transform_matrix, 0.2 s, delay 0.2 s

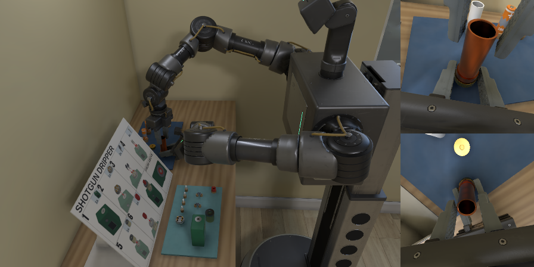R 602 -171 94, -1 0 -100, -49 -87 0, 33. L 599 -171 28, 84 -28 -47, -31 -95 0, 33. Base. Camera 363 850 854, 7 -81 -58, -100 -5 -4
right matrix: 0.871 -0.491 -0.005 0.602 -0.491 -0.871 -0.002 -0.171 -0.004 0.004 -1.000 0.094; gripper: 0.033
left matrix: 0.441 -0.314 0.841 0.599 -0.150 -0.950 -0.276 -0.171 0.885 -0.004 -0.466 0.028; gripper: 0.033
base: 0.000 0.000 0.000

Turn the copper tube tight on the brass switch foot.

right matrix: 0.915 0.404 -0.002 0.603 0.404 -0.915 -0.003 -0.171 -0.003 0.002 -1.000 0.094
left matrix: 0.442 -0.314 0.840 0.600 -0.149 -0.949 -0.277 -0.171 0.884 -0.003 -0.467 0.028; gripper: 0.029
